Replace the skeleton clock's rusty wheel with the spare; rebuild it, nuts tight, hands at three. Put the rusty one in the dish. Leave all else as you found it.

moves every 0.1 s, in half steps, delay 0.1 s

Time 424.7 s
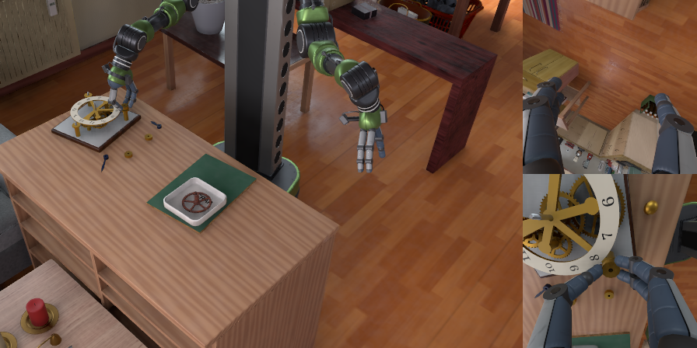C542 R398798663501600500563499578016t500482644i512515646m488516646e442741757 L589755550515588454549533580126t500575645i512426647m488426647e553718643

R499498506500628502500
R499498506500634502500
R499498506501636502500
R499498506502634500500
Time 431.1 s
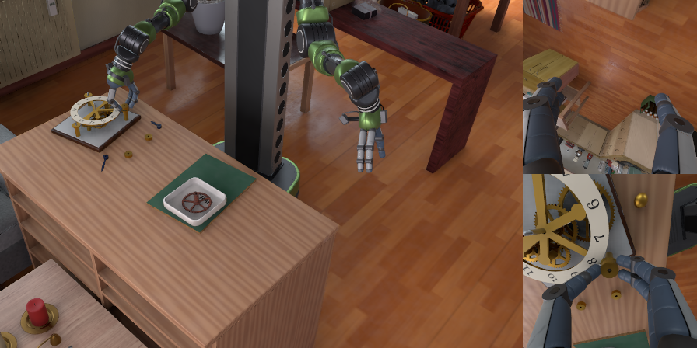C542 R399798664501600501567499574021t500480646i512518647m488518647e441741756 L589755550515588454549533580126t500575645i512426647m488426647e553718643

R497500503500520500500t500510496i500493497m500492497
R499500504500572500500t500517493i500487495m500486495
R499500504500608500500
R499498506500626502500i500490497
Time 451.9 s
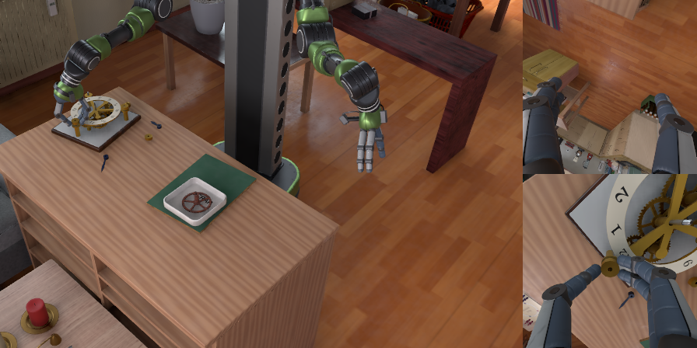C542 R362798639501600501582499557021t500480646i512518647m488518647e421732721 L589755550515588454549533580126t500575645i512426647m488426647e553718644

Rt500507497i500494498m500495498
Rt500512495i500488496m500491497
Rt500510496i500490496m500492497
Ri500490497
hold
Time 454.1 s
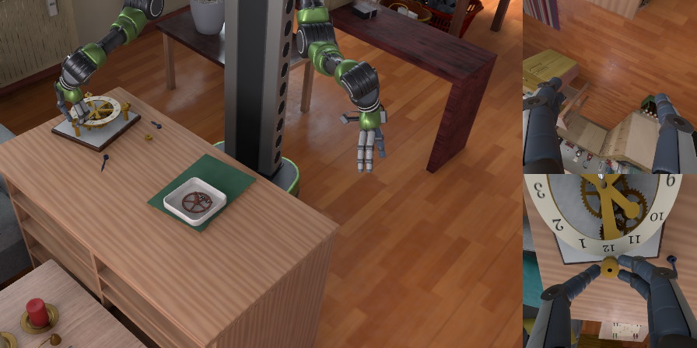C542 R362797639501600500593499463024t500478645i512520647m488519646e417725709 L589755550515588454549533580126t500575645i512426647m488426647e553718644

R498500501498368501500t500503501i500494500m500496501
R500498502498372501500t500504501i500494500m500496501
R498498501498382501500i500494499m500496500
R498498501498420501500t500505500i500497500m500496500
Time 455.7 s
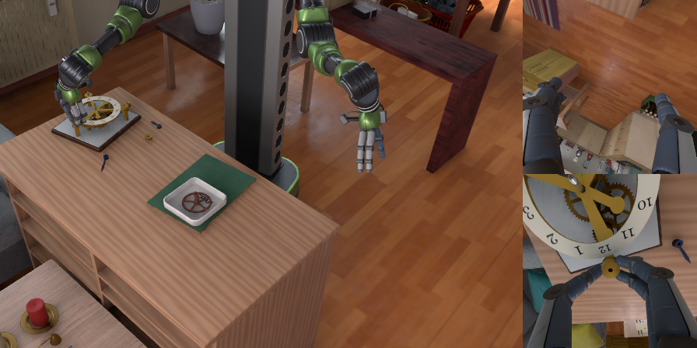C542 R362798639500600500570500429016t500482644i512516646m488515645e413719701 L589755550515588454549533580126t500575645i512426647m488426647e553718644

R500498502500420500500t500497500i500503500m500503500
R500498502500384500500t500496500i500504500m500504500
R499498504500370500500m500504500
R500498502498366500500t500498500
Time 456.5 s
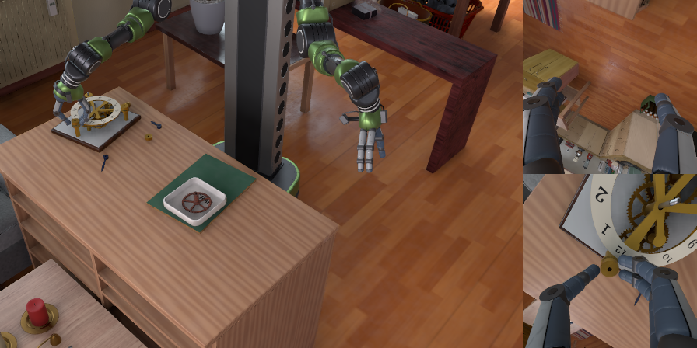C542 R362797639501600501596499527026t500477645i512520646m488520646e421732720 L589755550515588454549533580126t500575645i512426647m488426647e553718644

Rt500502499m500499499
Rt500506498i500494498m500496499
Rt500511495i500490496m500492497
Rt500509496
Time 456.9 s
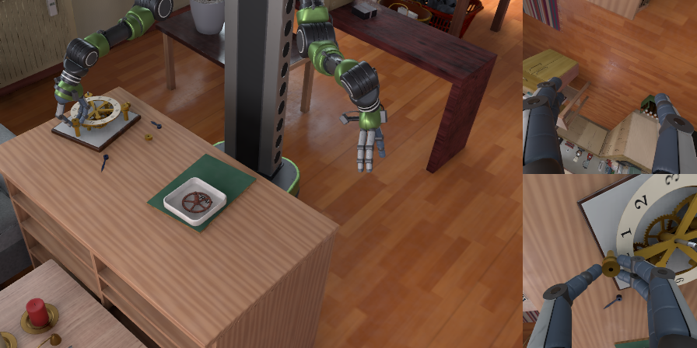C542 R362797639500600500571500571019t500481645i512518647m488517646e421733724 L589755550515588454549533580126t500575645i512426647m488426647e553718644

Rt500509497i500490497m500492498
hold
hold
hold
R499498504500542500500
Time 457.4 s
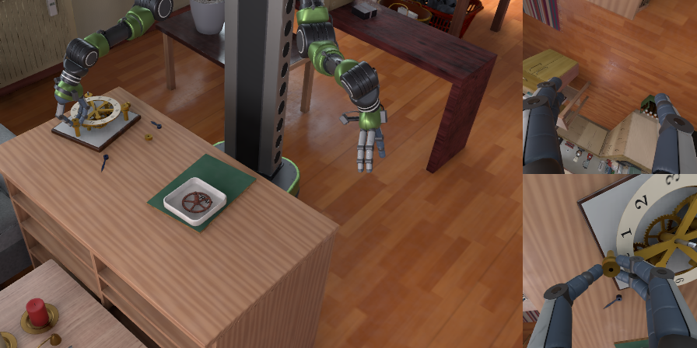C542 R362797639500600500571500571016t500483644i512517646m488515646e421733724 L589755550515588454549533580126t500575645i512426647m488426647e553718644

R499498504500584500500
R499498504500616500500
R499498504500626502500
R499498504500632502500t500510496m500493497
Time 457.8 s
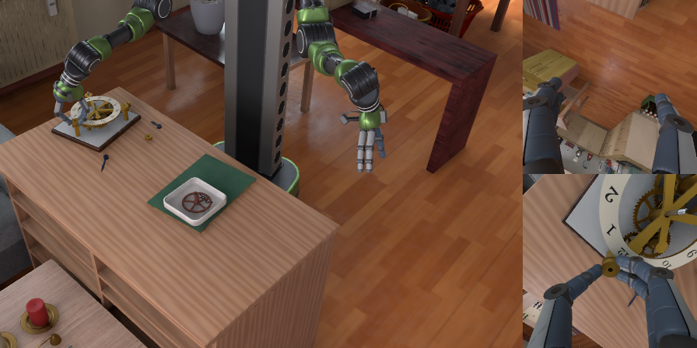C542 R362797639501600500596499528015t500482645i512516646m488514646e421732720 L589755550515588454549533580126t500575645i512426647m488426647e553718644

R499498504500634502500
R499498504500634500500
R501498504502630500500
R501496504502596500500t500504499i500497499m500497499
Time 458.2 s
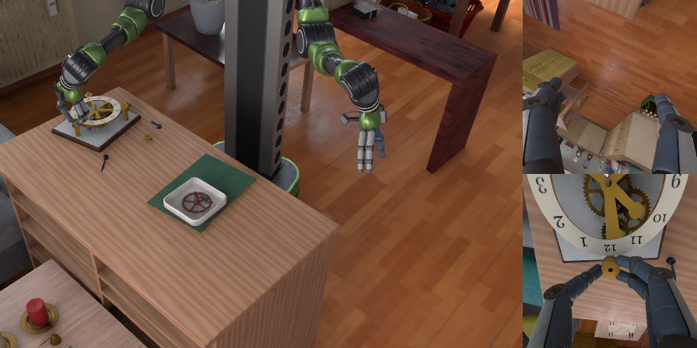C542 R362798639500600499590499457015t500483644i512516646m488514646e417725708 L589755550515588454549533580126t500575645i512426647m488426647e553718644

R501496504502546500500t500499500i500501500m500501500
R499498504500478500500t500498500i500502500m500502500
R500498502500420500500t500497500i500503500m500503500
R500498502500384500500t500496500i500504500m500504500
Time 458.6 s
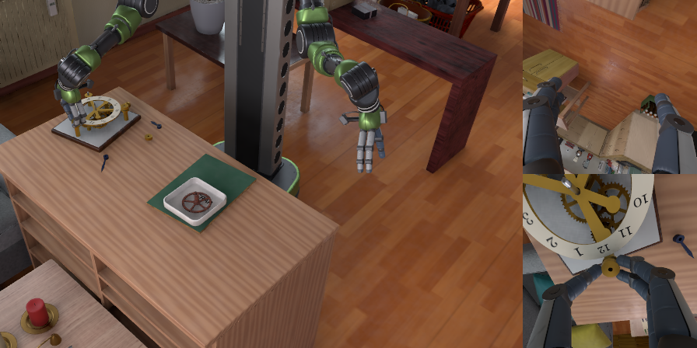C542 R362798639500600500574500433019t500480645i512518647m488516646e413719701 L589755549515588455549533580126t500575645i512426647m488426647e553718644

R500498502500370500500t500495500i500505500m500508500
R500498502500366500500t500495501m500507501
R498500501500366500500t500501501i500497500m500499501
R498500501498370500500t500504501i500495500
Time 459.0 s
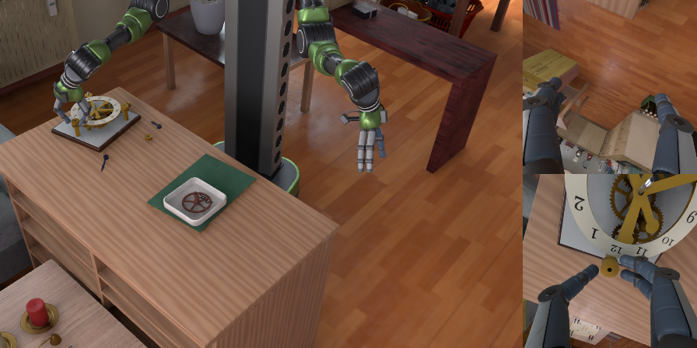C542 R362797639501600501600499506031t500475645i512523647m488523646e419729714 L589755550515588454549533580126t500575645i512426647m488426647e553718644

R498498501498376501500t500505500i500495500m500495500
R498498501496404501500t500506500i500496500m500495500
Rt500503499i500497499m500497499
R497498503498508500500t500507497i500493498m500494498
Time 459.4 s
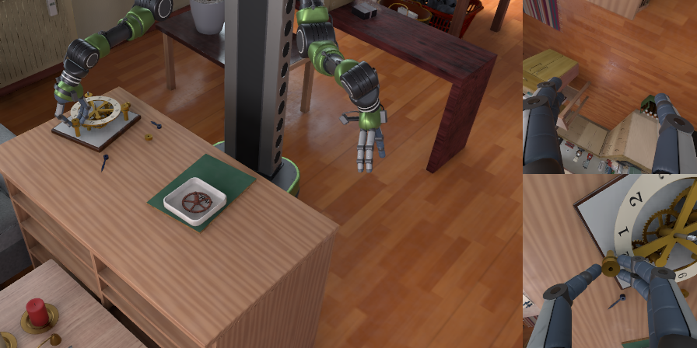C542 R362797639500600500573500568020t500481646i512519647m488517647e421733723 L589755550515588454549533580126t500575645i512426647m488426647e553718644

R499498504500564500500t500510496i500491497m500493497
R499498504500602500500
R499498504500622502500m500494498
R499498504500630502500t500510496i500492497m500494498
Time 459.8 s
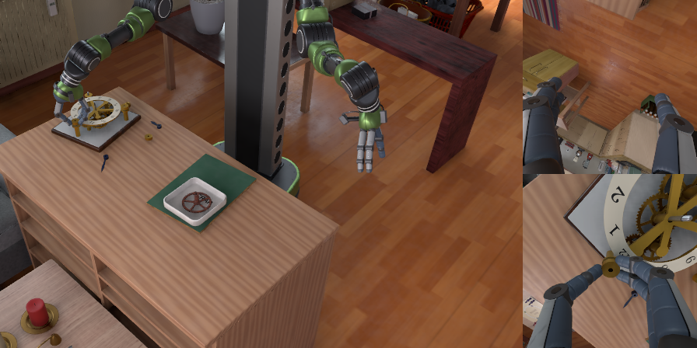C542 R362798639501600500593499536016t500482645i512516646m488515646e421732721 L589755550515588454549533580126t500575645i512426647m488426647e553718644

R499496504501634502500t500512495i500491496m500492497
R499496504502636500500t500513495i500489496m500491497
R501496504502634500500t500513495
R501496504502612500500t500507497i500494498m500495498
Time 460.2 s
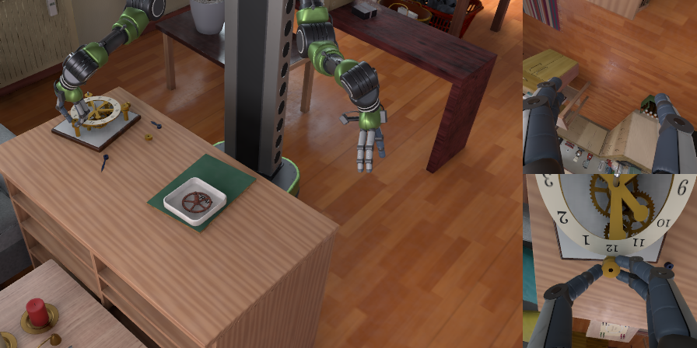C542 R362798639501600499590499456015t500483644i512516646m488515645e417726709 L589755550515588454549533580126t500575645i512426647m488426647e553718644

R501496504502568500500t500501500i500499500m500499500
R501496504500508500500t500499500i500501500m500502500
R500498502500442498500t500498500i500503500m500503500
R500498502500396498500t500497500i500504500m500504500
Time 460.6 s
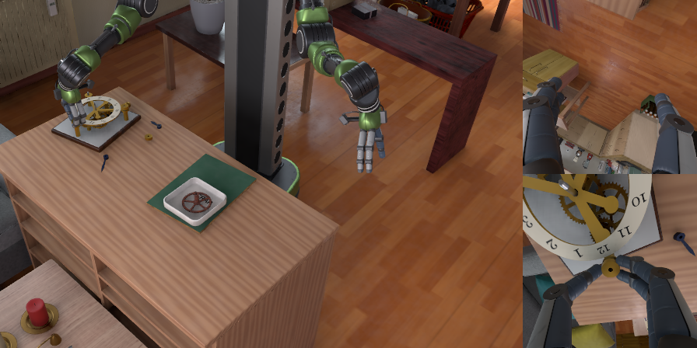C542 R362798639500600500570500429018t500481645i512517646m488516646e413718701 L589755549515588455549533580126t500575645i512426647m488426647e553718644

R500498502500372500500t500497500i500504500m500504500
R500498502500368502500t500497500m500503500
R500500502500366502500
R500500502500368500500t500503501i500495500m500497501
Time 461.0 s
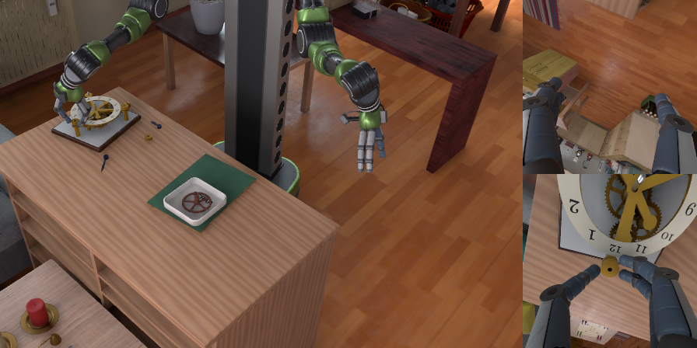C542 R362797639501600501600499498026t500477645i512521646m488520646e419728713 L589755550515588454549533580126t500575645i512426647m488426647e553718644

R500500502498372500500i500495500m500497501
R498498501498390501500m500497500
R498498501498430501500i500499500m500499500
Rt500507497i500494498m500495498
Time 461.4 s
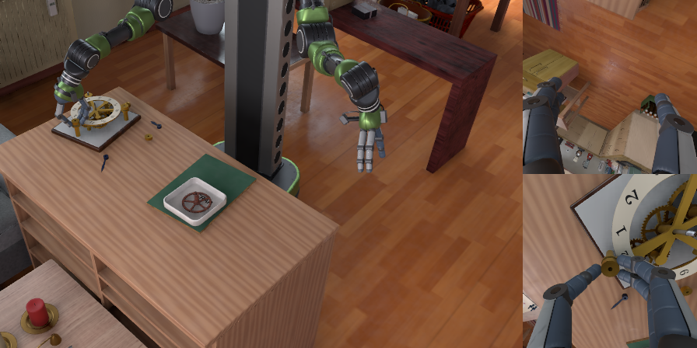C542 R362798639500600501575500566021t500480646i512519647m488518646e421733723 L589755550515588454549533580126t500575645i512426647m488426647e553718644

Rt500511496i500491497m500492498
Rt500506498i500494498m500496499
Rt500505498i500493498m500496499
Rt500507497i500492497m500495498
Rt500508497i500491497m500494498
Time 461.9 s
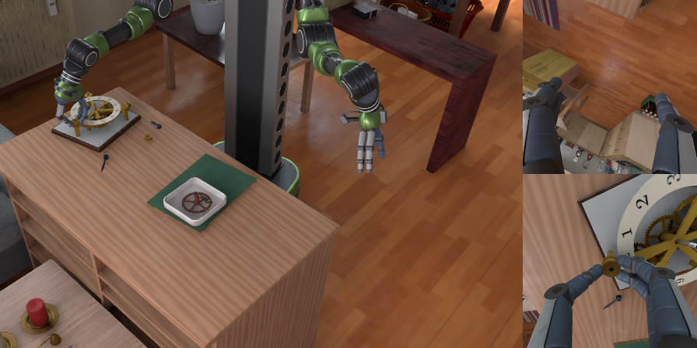C542 R362798639500600501570500571016t500483645i512518647m488515646e421733724 L589755550515588454549533580126t500575645i512426647m488426647e553718644

R499498504500514500500
R499498504500550500500t500510497i500490497m500493498
R499498504500590500500
R499498504500616500500
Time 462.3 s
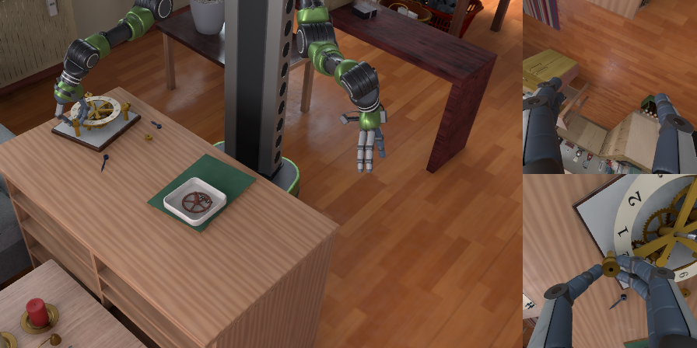C542 R362798639500600501582499558016t500483645i512517646m488515646e421733723 L589755550515588454549533580126t500575645i512426647m488426647e553718644

R499498504500628502500
R499498504500632502500
R499498506500634502500
R501498504500634502500t500509497i500493498m500495499
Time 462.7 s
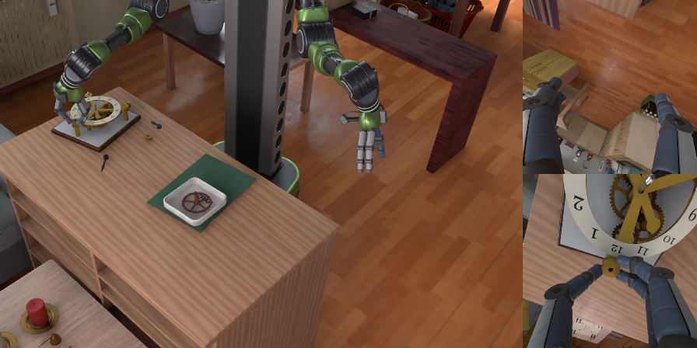C542 R362798639501600500599499483015t500483645i512516646m488514646e419729714 L589755550515588454549533580126t500575645i512426647m488426647e553718644

R501496504502626500500t500507497i500494498m500496498
R501496504502586500500t500502499i500498499m500499499
R501496504502534500500t500499500i500501500m500501500
R501498504500466500500t500498500i500502500m500502500
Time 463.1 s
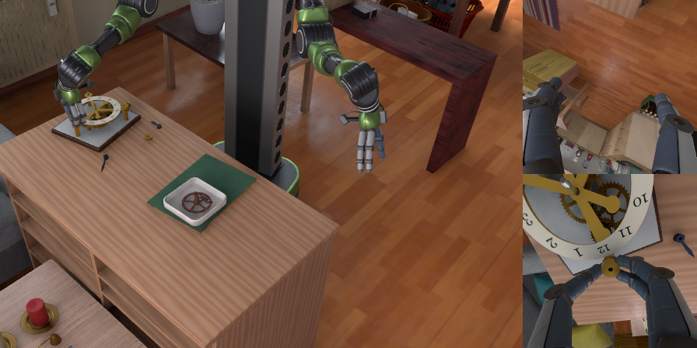C542 R362798639500600500567500426017t500482645i512517646m488515646e413719701 L589755550515588454549533580126t500575645i512426647m488426647e553718644

R500498502500412498500t500497500i500503500m500503500
R500498502500380498500t500496500i500504500m500504500
R500498502500368500500t500495500i500505500m500508500
R498498501498366500500t500495500m500506501
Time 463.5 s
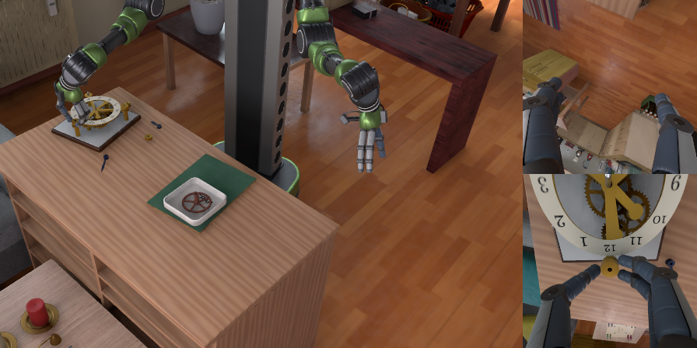C542 R362798639501600501591499459023t500478645i512520646m488518646e417724708 L589755550515588454549533580126t500575645i512426647m488426647e553718644

R498500501498366500500t500504500i500495500m500497501
R498498501498370501500t500504500i500495500m500497500
R498498501498378501500i500495500m500495500
R498498501498414501500t500504500i500497500m500496500
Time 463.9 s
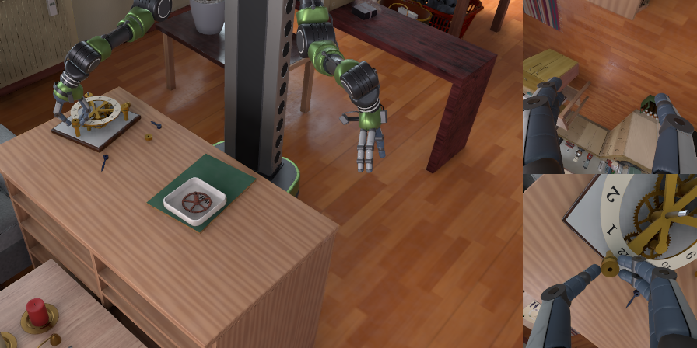C542 R362798639501600501587499548023t500479645i512519647m488519646e421732720 L589755550515588454549533580126t500575645i512426647m488426647e553718644

R498498501498458501500t500501500i500499500m500499500
R499500504498520500500t500505498i500494498m500496498
R499500504500572500500t500510496i500490496m500492497
R499498504500608500500t500507497i500493497m500495498
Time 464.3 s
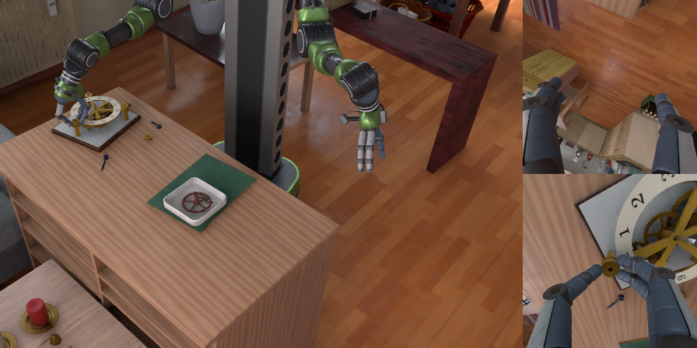C542 R362798639501600500578499563018t500482644i512517646m488516646e421733724 L589755550515588454549533580126t500575645i512426647m488426647e553718644

R499498504500626502500t500505498i500495498m500497499
R499498504500632502500t500507498i500495499m500497499
R499498504501634502500t500509497i500493498m500496498
R499496504501634502500t500511496i500492497m500494498
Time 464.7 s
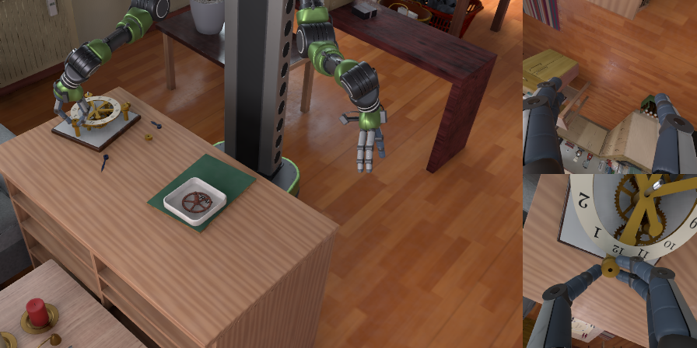C542 R362798639501600500600499492016t500482644i512516646m488515645e420730716 L589755550515588454549533580126t500575645i512426647m488426647e553718644

R499496504502634500500t500511496i500491497m500493498
R501496504502604500500t500505498i500496499m500497499
R501496504502558500500t500499500i500501500m500501500
R499496504500492500500t500498500i500502500m500502500
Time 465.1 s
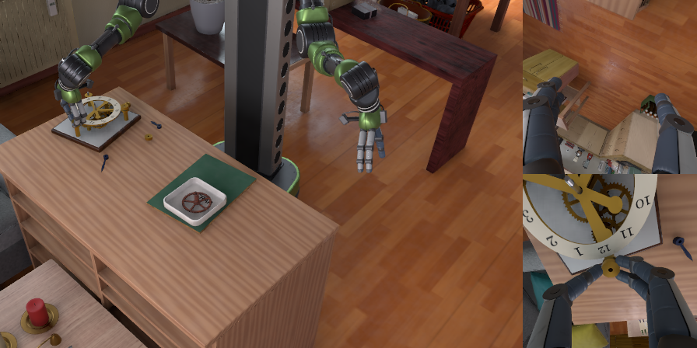C542 R362798639500600500568500427016t500482644i512516646m488515645e413719702 L589755550515588454549533580126t500575645i512426647m488426647e553718644

R500498502498430500500t500497500i500503500m500503500
R500498502498388500500t500497500i500504500m500504500
R500498502500372500500t500497500i500503500
R500498502500368500500
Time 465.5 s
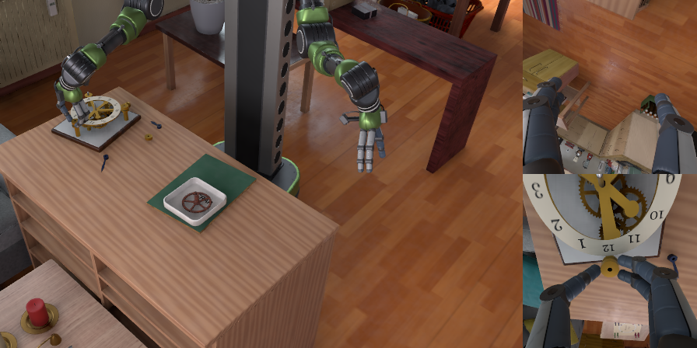C542 R362798639501600500592499462024t500478644i512520646m488518645e416724707 L589755550515588454549533580126t500575645i512426647m488426647e553718644

R498500501500366500500t500498501m500502501
R498500501500368502500t500502501i500496500m500498501
R498500501498374501500m500497501
R498498501498398501500t500504500i500496500m500496500
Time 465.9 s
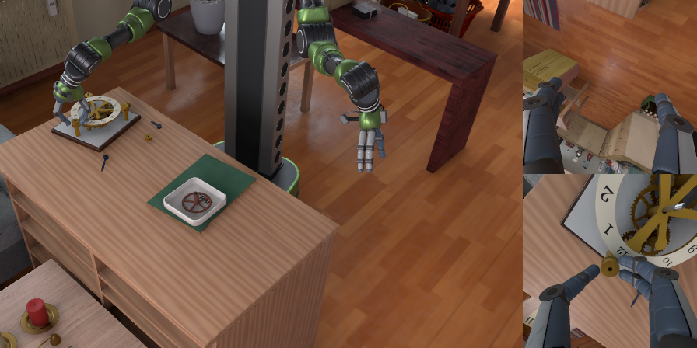C542 R362798639501600501591499542025t500477645i512520646m488519646e421731719 L589755550515588454549533580126t500575645i512426647m488426647e553718644

R497498503498440501500t500504500i500497500
Rt500501500i500499500m500499500
Rt500505498i500494498m500496498
Rt500509496i500491497m500492497
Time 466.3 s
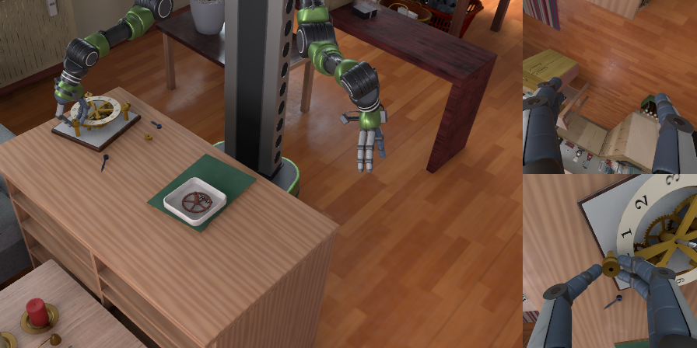C542 R362798639500600500570500571019t500481645i512519647m488517646e421733724 L589755550515588454549533580126t500575645i512426647m488426647e553718644

R500498502t500509496
Rt500509497i500490497m500492498
Rt500509497m500492498
hold
Rt500510497m500491497
Ri500490497
Rt500511496i500489496
Rm500490497
Rm500490496
R500496502t500512495
Ri500488496
R500496502500504500500m500489496
R499496504500536500500t500513495
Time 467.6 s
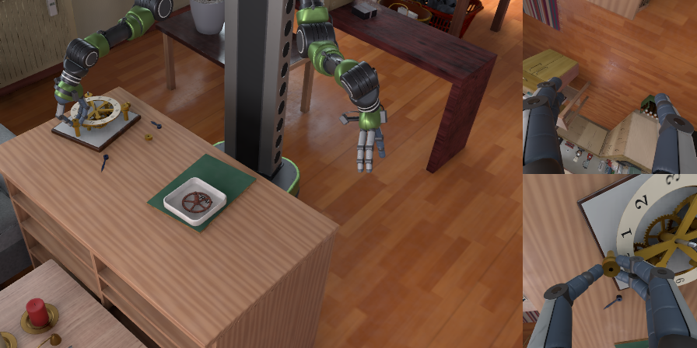C542 R362798639500600500571500571015t500483644i512516646m488515646e421733724 L589755550515588454549533580126t500575645i512426647m488426647e553718644

R499496504500578500500
R499498504500610500500
R499498504500626502500
R499496504500632502500
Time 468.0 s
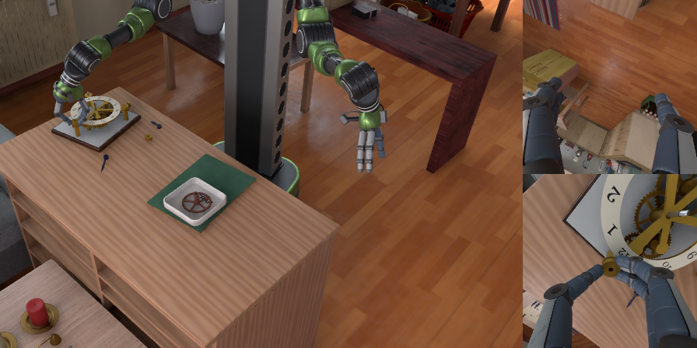C542 R362798639501600501595499530015t500483644i512516646m488514646e421732721 L589755550515588454549533580126t500575645i512426647m488426647e553718644

R499496504500634502500
R501496504500634500500
R501496504500632500500t500511496i500490497m500491497
R501496504502600500500t500505498i500495498m500496498
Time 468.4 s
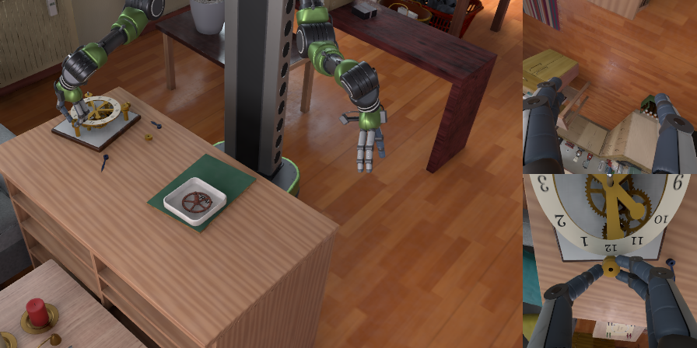C542 R362798639501600499587499450015t500483644i512516646m488514646e417725708 L589755550515588454549533580126t500575645i512426647m488426647e553718644

Rt500499500i500501500m500501500
R501496502500486500500t500498500i500502500m500502500
R500498502500426500500t500498500i500503500m500503500
R500498502500386500500t500497500i500504500m500504500
